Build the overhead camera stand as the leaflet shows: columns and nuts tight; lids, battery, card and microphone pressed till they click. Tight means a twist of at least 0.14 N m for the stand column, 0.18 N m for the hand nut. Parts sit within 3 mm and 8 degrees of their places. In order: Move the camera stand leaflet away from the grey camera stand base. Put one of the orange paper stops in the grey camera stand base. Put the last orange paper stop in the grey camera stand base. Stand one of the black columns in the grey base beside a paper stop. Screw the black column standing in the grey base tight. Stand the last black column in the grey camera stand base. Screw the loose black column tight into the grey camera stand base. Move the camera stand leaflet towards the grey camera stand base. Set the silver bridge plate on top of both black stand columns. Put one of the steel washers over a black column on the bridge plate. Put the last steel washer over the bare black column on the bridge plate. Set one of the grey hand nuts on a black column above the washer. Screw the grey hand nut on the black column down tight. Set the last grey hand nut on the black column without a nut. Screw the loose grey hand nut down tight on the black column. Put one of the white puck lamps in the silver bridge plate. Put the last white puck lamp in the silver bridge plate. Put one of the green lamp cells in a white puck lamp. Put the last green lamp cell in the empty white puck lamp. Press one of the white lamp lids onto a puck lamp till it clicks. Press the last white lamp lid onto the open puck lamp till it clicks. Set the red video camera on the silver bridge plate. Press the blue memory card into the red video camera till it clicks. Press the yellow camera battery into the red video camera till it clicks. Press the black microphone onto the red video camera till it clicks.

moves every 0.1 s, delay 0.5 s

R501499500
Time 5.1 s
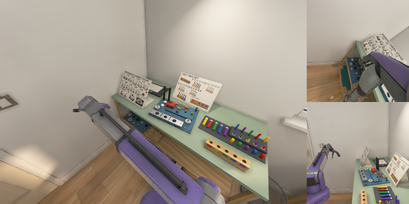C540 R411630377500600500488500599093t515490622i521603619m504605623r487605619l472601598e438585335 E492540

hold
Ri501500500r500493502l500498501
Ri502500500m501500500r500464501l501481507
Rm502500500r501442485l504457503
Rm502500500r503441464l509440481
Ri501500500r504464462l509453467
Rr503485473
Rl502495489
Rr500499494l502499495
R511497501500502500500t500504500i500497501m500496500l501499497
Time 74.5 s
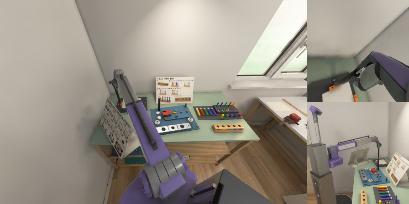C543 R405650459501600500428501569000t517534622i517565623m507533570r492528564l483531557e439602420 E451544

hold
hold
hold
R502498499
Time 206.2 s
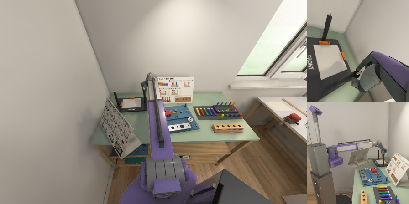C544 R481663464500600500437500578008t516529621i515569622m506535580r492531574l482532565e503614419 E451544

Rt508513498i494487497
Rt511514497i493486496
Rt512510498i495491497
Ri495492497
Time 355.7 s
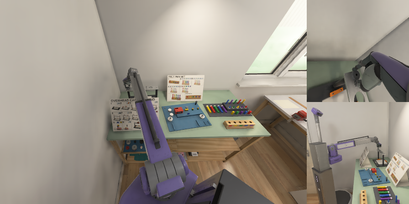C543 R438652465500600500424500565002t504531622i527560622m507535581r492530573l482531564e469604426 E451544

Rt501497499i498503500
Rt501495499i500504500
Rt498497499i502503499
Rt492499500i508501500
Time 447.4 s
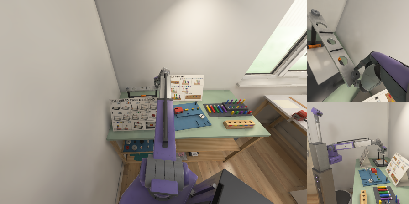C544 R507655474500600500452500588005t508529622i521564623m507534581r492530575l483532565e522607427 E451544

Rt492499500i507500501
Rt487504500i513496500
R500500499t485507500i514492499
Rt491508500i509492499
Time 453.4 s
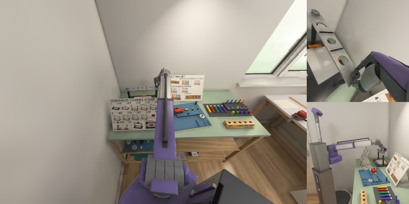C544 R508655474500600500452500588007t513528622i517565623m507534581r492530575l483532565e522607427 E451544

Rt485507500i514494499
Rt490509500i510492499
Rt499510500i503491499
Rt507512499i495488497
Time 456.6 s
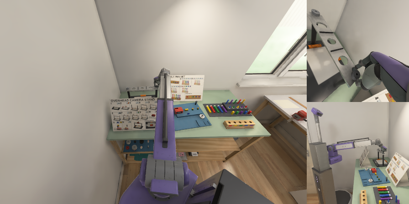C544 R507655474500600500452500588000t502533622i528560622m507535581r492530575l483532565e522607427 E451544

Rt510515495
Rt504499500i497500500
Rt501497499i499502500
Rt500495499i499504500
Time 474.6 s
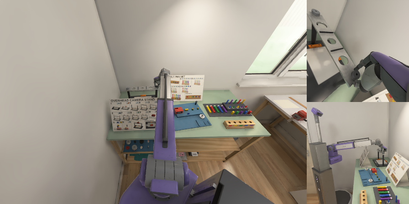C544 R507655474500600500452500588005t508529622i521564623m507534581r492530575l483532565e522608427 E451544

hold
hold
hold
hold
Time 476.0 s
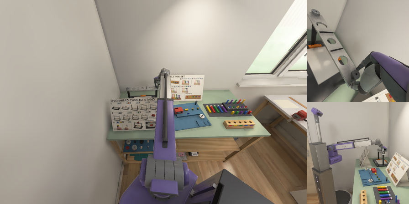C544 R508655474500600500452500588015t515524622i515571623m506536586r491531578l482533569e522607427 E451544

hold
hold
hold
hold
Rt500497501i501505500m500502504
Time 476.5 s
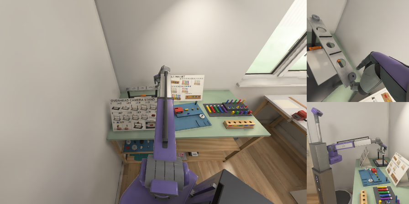C544 R507650474500600500452500588020t515521622i515574623m506536587r491531579l482532570e522603427 E451544

Rt500488502i501514499m499512519
Rt500477501i504522497m499539533
Rt500476500i505520497m499559530
Rt500481498i504516496m501548516
Ri505508498m501531502
Rm501514499
hold
R500500499t500501500i501499501m500499500
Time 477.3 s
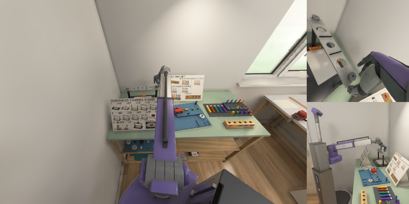C544 R507650474500600500452500588058t515504624i518592622m505561615r491531579l482532570e522603427 E451544

R500502499t500505500i500496501m500496499
R500505499
R500506499t500505500i500497501m500496500
R500507499t500505500i500500501m500494500
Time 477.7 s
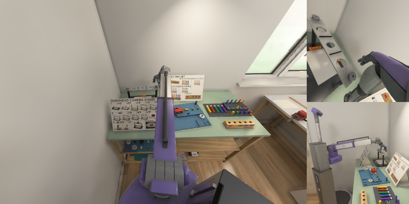C544 R507650474500600500452500588093t515490622i524603619m506604623r491531579l482532570e522603427 E451544

R500506499t500505500m500494500
R500506499t500505500i500497501m500495500
R500505499t500505500i500495501m500495500
R499504499t500504500m500495500
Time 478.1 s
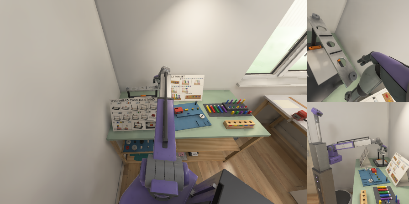C544 R507651474500600500452500588090t515495622i524599620m506601623r491531579l482532570e522604427 E451544

Rt500504500i500497501m500495500
Rt500503500i500497501m501495500
Rt500503500i500494501m501495500
Rt500503500i500497501m500495500
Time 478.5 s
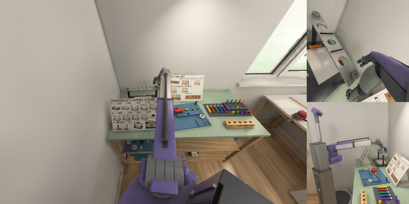C544 R507654474500600500452500588080t515500622i524597621m506594623r491531579l482532570e522606426 E451544

Rt500503500i500496500m500495500
Rt500503500i500494500m500495500
Rt500503500i500494500m500495500
Rt500503500i500493500m500495500
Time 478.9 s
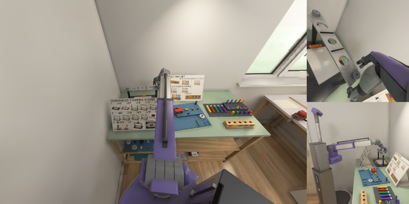C544 R507655474500600500452500588070t515505622i524592622m506587623r491531579l482532570e522607426 E451544

Rt500503500i500493500m500495500
Rt500503500i500493500m500495500
Rt500504500i500494500m500495500
Rt500504500i500495500m500495500
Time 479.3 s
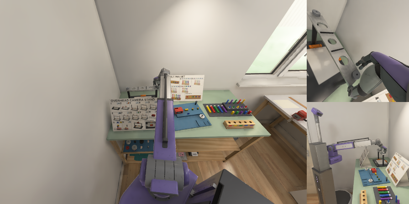C544 R507655474500600500452500588059t515509622i524585623m506581623r491531579l482532570e522607426 E451544

Rt500504500i500496500m500495500
Rt500504500i500496500m500495500
Rt500504500i500496500m500495500
Rt500505500i500496500m500495500
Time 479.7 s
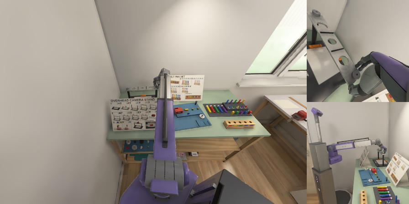C544 R507655474500600500452500588048t515513622i524577623m506575623r491531579l482532570e522607426 E451544

Rt500505500i500496500m500495500
Rt500506500i500496500m499500500
Rt500506500i500496500m500501500
Rt500506500i500496500
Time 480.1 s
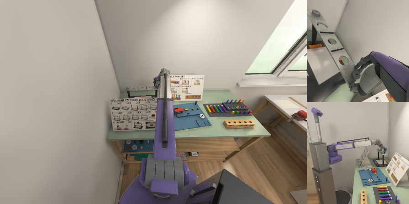C544 R507655474500600500452500588037t515518622i524571623m506568623r491531579l482532570e522607426 E451544

Rt500506500i500496500
Rt500502500i500499500m500498500
Rt500511497i499494499m500493498r500499497l500500499
Rt502520492i498489497m499489496r500499496l501499497
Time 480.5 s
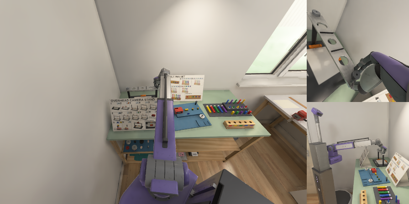C544 R507655474500600500452500588027t515524622i524566623m506566623r491531579l482532570e522607426 E451544

Rt503526489i498486496m499487494r500499496l501499496
Rt502520492i498489497m500490496r500499496l502499496
R501499500m500490496r500499496l501500496
Rr500499496l501500496
Rt501521492r500499496l501499496
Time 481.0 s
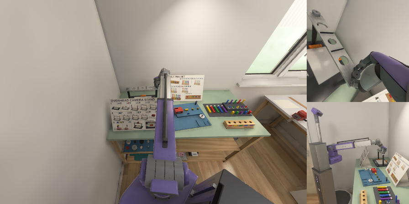C544 R507655474500600500452500588022t515528622i524565623m506565623r491531578l482532569e522607426 E451544

Rt502525490i498487496m500488495r500499496l501500496
R500499499500504500500t502528488i498485496m499486494r500499496
R500499499500510500500m499486494r500499496l500500498
R500499499500514500500t503528488r500500496l500500498
R501499500500514500500t504527488i497486496r500500496
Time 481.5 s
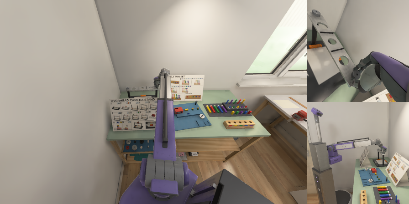C544 R507655474500600500452500588020t516529622i524564623m506564623r491529572l483531562e522607427 E451544

R501499500500513499500t504520493i498490497m500490496r500500496
R500499500500512499500t505522492i497489497m500489496
R500499499500511500500t506525490i497488496m500488495
R501499499500510500500t506528488i497486496m500486494
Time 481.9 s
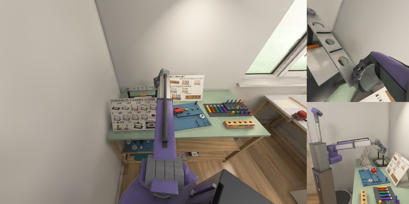C544 R507655474500600500460500592020t514529622i524563623m506565623r492528568l484531558e521607425 E451544

R501499500500510500500t507528488r500501498
R501499500501510500500
R501499499501508500500
R501499499500505499500
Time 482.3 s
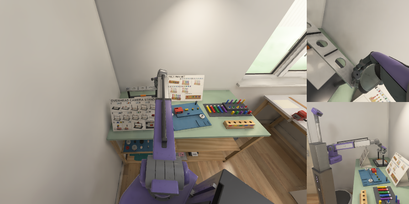C544 R507655474500600500477500597020t513529622i524563623m506565623r492528565l484531556e517607423 E451544

R501499500500504499500
R501499500500504500500t509528488r500500498
R501499499500504500500
R501499499500504500500
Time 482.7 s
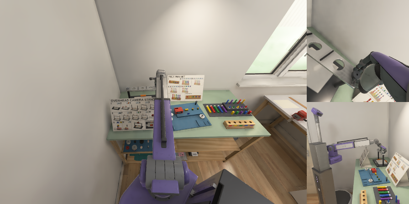C544 R507655474499600500490499599020t513529622i524563623m507565623r492529565l483531556e514608422 E451544

R501499499500504500500
R501499499500503500500
R501499500500503500500
R500499500500504500500
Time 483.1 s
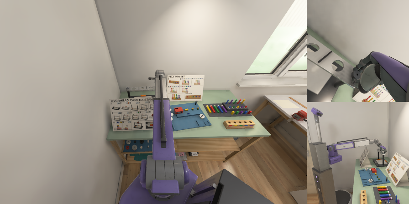C544 R507655474500600500496500600020t513529622i524563623m507565623r492529565l483531556e512608421 E451544

R500499499500504500500t509529487i497485495m498485493
R500499499500503500500
R501499499500505500500
R501499499500508500500
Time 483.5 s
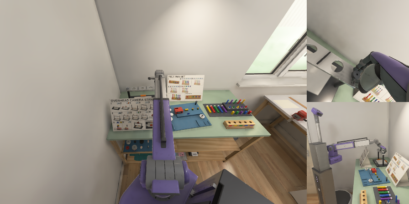C544 R507655474500600500500500600020t513529622i524563623m507565623r492529564l483531556e511608421 E451544

R501499499500508500500
R501499500500506499500
R501499500500505499500t510528487m500486494
R501499499500504500500
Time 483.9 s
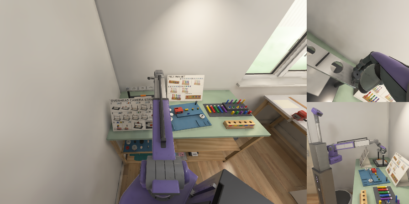C544 R507655474500600500505500600019t514529622i524563623m505564622r492529564l483531556e510608421 E451544

R501499499500504500500
R501498499500504500500
R500498500500504500500
R500499499500504500500
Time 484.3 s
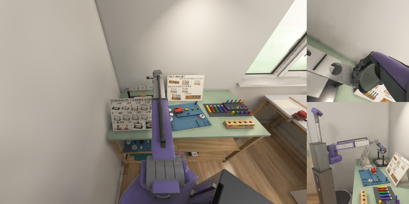C544 R507655474500600500514500599019t514529622i524563622m505564622r492529564l483531556e508608421 E451544

R500499499500504500500
R500499499500504500500
R501498500500504500500
R501498499500503500500
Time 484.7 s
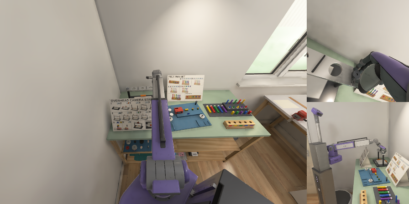C544 R507655474500600500519500598019t515529622i524563623m505564622r492529564l483531556e506608421 E451544

R500499499500504500500
R500499499500504500500
R500499499500504500500
R501499499500504500500
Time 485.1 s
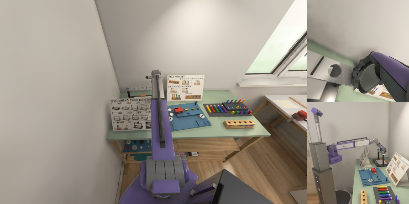C544 R507655474500600500523500597019t515529621i524563623m505564622r492529564l483531556e505608421 E451544

R500499499500500500500
Rt511528487i496484495
hold
hold
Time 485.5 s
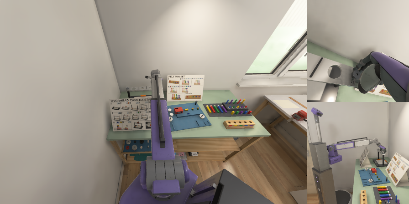C544 R507655474500600500527500596019t514529621i524563623m505564622r492529564l483531556e504608421 E451544

hold
Rt510527489i498484495m500487495
Rt505513496i499492498m500494498r500500499
Rt499500500i499500500m500500499r500500499l499500500
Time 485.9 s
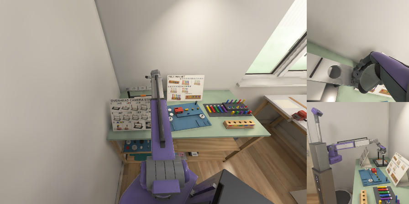C544 R507655474500600500527500596019t515529621i524563623m505564622r492529564l483531556e504608421 E451544

Rt500499500i499501500m500501500r499500500l500500499
Rr499500500l501500500
Rt501500500i500501500m500501500r501500500l501500500
Rt501499500i500501500r501500500
Rt501495500i500505500m500505500r500500501l500500502
Rt501492500i500510500m500508500r499500505l499500505
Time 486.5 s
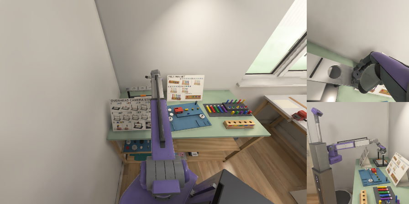C544 R507655474500600500527500596022t514528622i524565623m505566623r492529564l483531556e504608421 E451544

Rm501508500r499502509l499501511
Ri500504500m501504500l500500507
Rt500499500r500502506l500500506
Rr500501503l500500505
Rr500501503
hold
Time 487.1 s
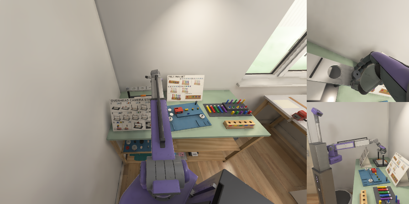C544 R507655474500600500528500596034t515523622i523571623m505571623r492529567l483531558e504608421 E451544

Rl500501502
hold
hold
R500492499l500501501
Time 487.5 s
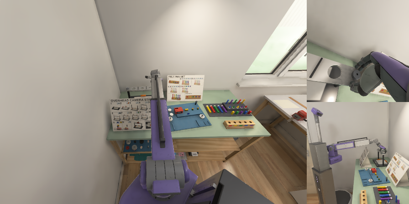C544 R507655474500600500528500596041t515519622i523575623m506575623r492531576l482531567e504608421 E451544

R500486499
R500482499
R500482499
R500488500
R500495499
hold
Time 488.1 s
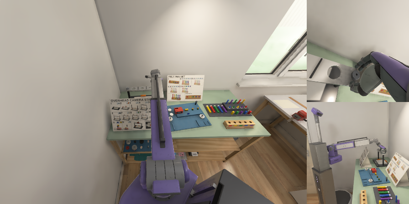C544 R507654474500600500528500596041t515519622i523575623m506575623r492532578l482532570e504607421 E451544

hold
hold
Rt500499500i500502500
Rt500493501i499509500m499492497
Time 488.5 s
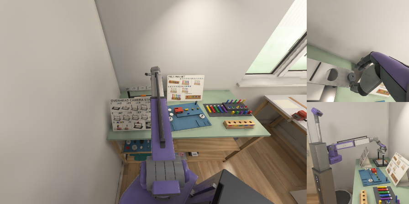C544 R507648474500600500528500596041t515519622i523575623m506575623r492532578l482532570e504602421 E451544

Rt500483502i496518499m499479489
Rt500477501i495523497m500467473
Rt500479499i495518496m500474472
Rt500487498i496510497m501485481
Rm501494492
Rm501497494
Rt500499500m500498495
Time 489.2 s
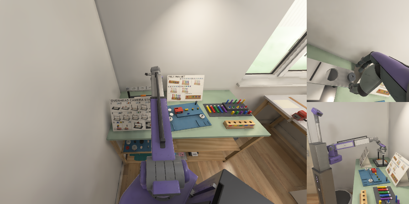C544 R507648474500600500528500596049t515512623i522585623m505565619r492532578l482532570e504601421 E451544

R502493497500497500500t500503500i499497501
R504483491500491500500t500507500i499494502
R509482481500485500500t500510500i499491502
R514493470500481500500t500511500i500490502
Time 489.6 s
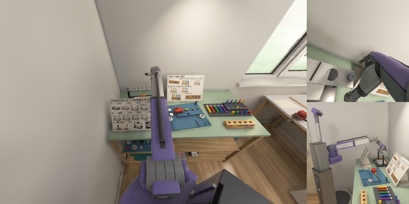C544 R507648474500600500528500596064t515491622i516603619m506538592r492532578l482532570e504601421 E451544

R519507461500481500500t500511500i500491502
R521518455500481500500t500511500
R521524454500482501500t500509500i500494501
R522528454500483501500t500507500i500492501
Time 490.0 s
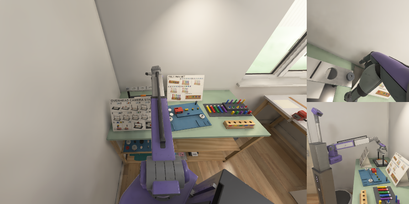C544 R508645473500600500523500597059t515494622i515600620m506536587r492532578l482532570e506599420 E451544

R522527455499484500500t500505500i500490501
R522528454499483500500t500504500i500494500
R521528455499483500500t500504500i500499500
R522528454499483500500t500505500
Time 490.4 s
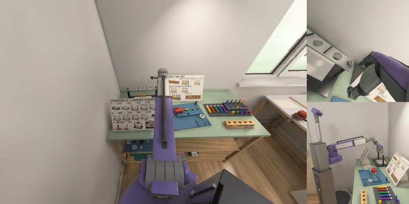C544 R515647458501600500496500600040t515508622i515589622m506536587r492532578l482532570e517601406 E451544

R522528454499483500500t500499500
R522528454499483500500t500500499
R521530455499483500500t500501500
R521532457499482500500t500501500i500502500
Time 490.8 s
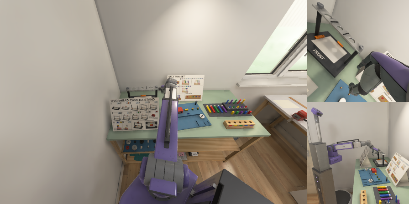C544 R523658440500600501472499596027t515515622i515579623m506536587r492532578l482532570e530611389 E451544

R518535464499483500500t501510498i501491500m500499498r500499497l501500498
R513537473499484500500t500501500i500502500m501500500r499500500l500500501
R507534485499487499500i499501499m500500501
R503527494499491499500i499501500r500500501
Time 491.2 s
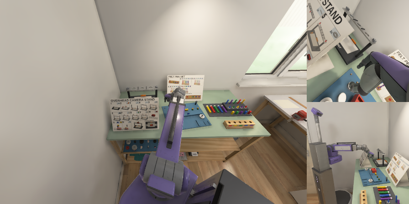C544 R532670421500600501450499587026t515517622i515580623m506536587r492532578l482532570e541620375 E451544

R500518498499495499500
R499508500499498500500t500501500i500498500
Rt501513497i501487499m500499497r500499497l501500498
Rt499500500i500505500m500501500r500500499l501500500
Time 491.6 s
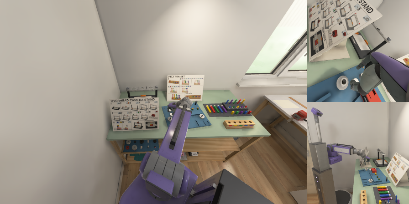C544 R539684406499600501431499572018t516523621i516576623m506536586r492531577l482532569e551632366 E451544

Rt500497501i500505500m500501500
Ri499504500r500500501
Rt501505499i501489499m500499500r500500499
Rt502518495i502477497m500498496r500499496l501500497
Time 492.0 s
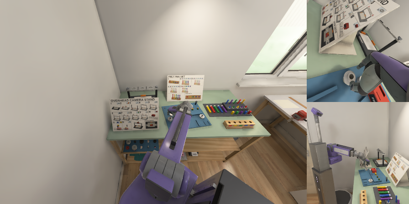C544 R540693404500600500425500566022t515520622i515577623m506536587r491532578l481532571e552638367 E451544

Rt500498500i499500500m500500501r499500500l500501500
Rm500501501r500500501
Ri499512501m500501502
hold
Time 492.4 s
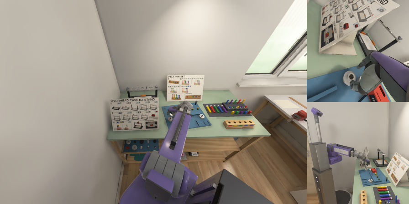C544 R540692405500600500425500566021t515521622i515578623m506537587r492531578l482532570e552638367 E451544

hold
R499508500
R499515500
R500517500
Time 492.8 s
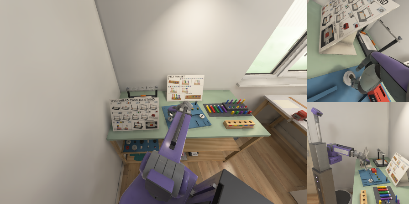C544 R540692405500600500425500566014t516525621i515571623m506536586r491531578l482532569e552638367 E451544

R500514500
R500508500
hold
hold
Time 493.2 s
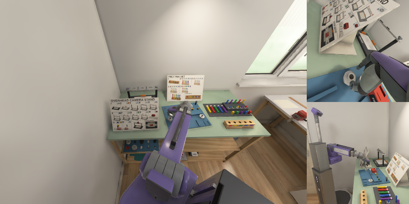C544 R540694405500600500425500566020t515521622i515575623m506536587r492531578l482533570e552639367 E451544

hold
Rt500505500i500496500
Rt500506500i500495500
Rt500506500i500495500
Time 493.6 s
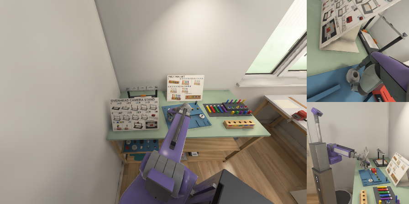C544 R540699405500600500425500566020t515521622i515575623m506536587r492531578l482533570e553644367 E451544

Rt500505500i500494500
Rt500504500i500494500
Rt500504500i500494499
Rt500505498m500500499r500500499
Rt501511496i502489498m500498496r500499496l501499497
Rt501516495i502485497l502499496
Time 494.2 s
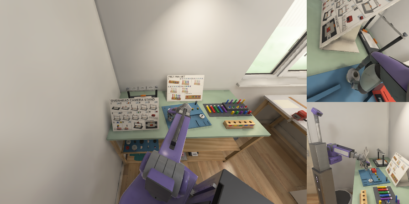C544 R540699405500600500425500566013t515526622i516570623m506536587r492531578l482533570e553644367 E451544

Rt501514495m500498496r500499496
Ri502485497m500498496r500499496l502500496
Rm500498496r500499496l501499496
Rm501499496r500499496l501499496
